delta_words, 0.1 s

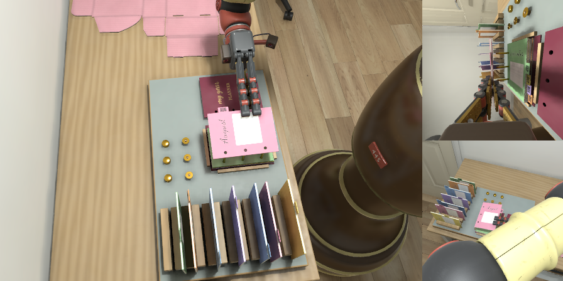R 99 677 397, 13 19 -97, -2 98 19, 3. Base. Camera 1555, 1 91 42, 100 -1 0

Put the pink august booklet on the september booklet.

R down 4 tipaway 0 close 3 B500500500
